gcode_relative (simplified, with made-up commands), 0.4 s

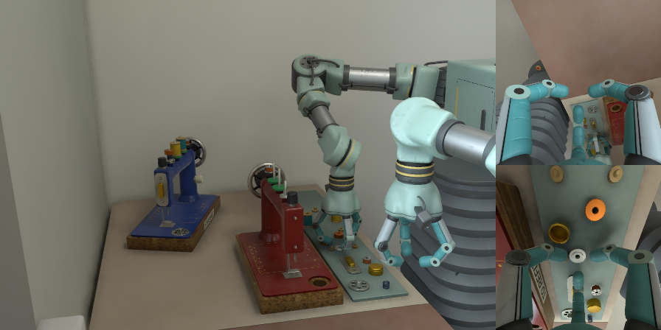R 368 -91 20, 0 0 -100, -89 45 0, 37, tips 0 -26 133, 23 13 133, -23 13 133. L 359 302 167, 0 0 -100, 95 30 0, 33, tips 0 24 133, 21 -12 132, -21 -12 132. Base. Camera 711 1112 600, -10 -95 -29, -99 11 -3

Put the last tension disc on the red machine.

T1 G91 G1 X0.6 Y0.2 Z-12.8 A0.0 B0.0 C0.0 S35.2
T1 M100 (thumb) 0.0 3.0 0.0
T1 M100 (index) -2.1 -1.6 -0.1
T1 M100 (middle) 2.6 -1.5 -0.1
T2 G91 G1 X0.0 Y0.0 Z0.0 A0.0 B0.0 C0.0 S33.2
